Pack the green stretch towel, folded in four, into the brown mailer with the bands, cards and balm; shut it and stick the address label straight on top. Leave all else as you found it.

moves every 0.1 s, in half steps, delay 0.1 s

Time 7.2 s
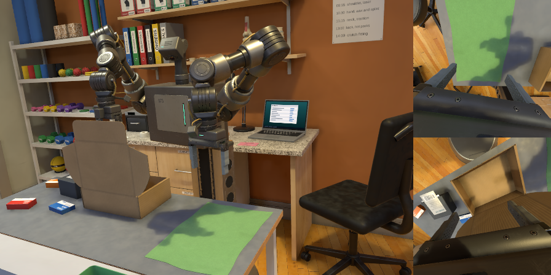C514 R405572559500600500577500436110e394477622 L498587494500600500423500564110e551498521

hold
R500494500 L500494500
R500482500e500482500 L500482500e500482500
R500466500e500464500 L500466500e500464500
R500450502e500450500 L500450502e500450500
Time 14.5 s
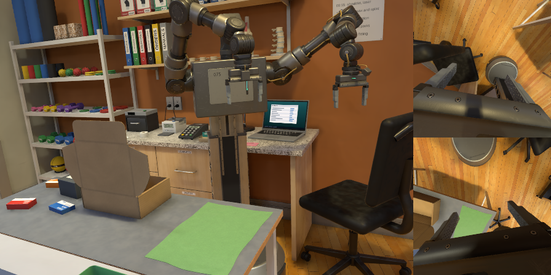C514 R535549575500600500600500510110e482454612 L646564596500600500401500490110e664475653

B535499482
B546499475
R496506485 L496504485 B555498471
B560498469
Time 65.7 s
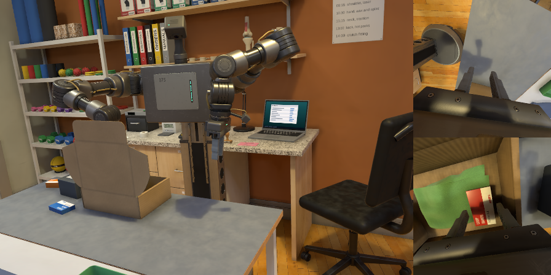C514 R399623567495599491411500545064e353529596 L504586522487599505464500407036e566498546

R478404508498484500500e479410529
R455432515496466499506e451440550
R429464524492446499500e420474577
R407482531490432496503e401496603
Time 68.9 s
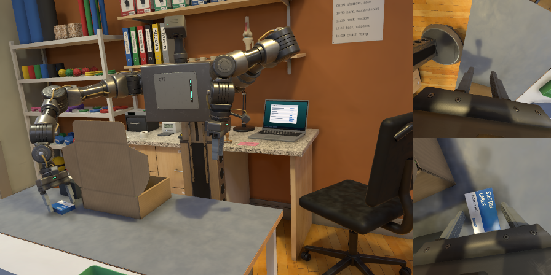C514 R351634551525595482441500419082e332536618 L504585522487599505464500407036e566498546

R500498500500500500472
hold
hold
hold
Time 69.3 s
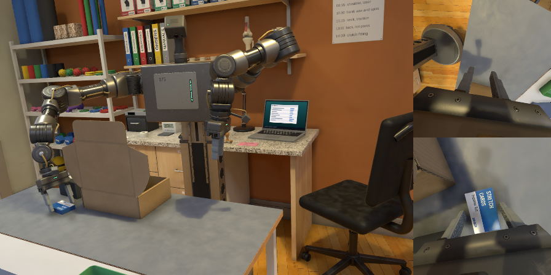C514 R351634551525595482441500419069e332536618 L504585522487599505464500407036e566498546

hold
hold
R500494500
R500470500
R500440500
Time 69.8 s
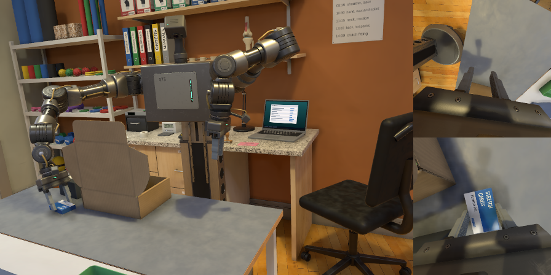C514 R351634551525595482441500419058e332536618 L504585522487599505464500407036e566498546

R500416502e487442514
R502406502e489436514
R502402500e494436513
R500404500
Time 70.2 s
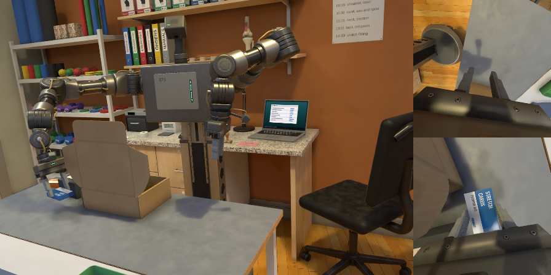C514 R351618551525595481441500419057e330527620 L504585522487599505464500407036e566498546

R500436500
R500472500
hold
hold
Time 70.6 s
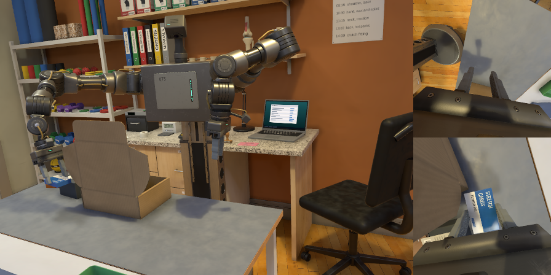C514 R351607551525595482441500419057e329519622 L504585522487599505464500407036e566497546

R500500500
R487498528
R464498577
R443498620
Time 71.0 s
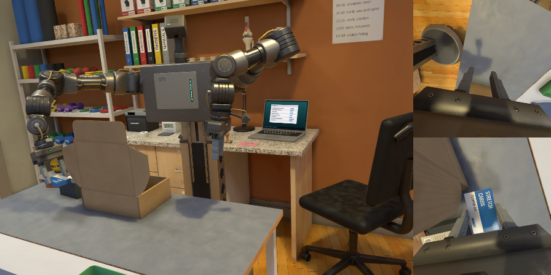C514 R350607553525595482441500419057e329519623 L504586522487599505464500407036e566497546

R435498639
R452496624500504500500
R481498596500508500500
R531498554502518500500
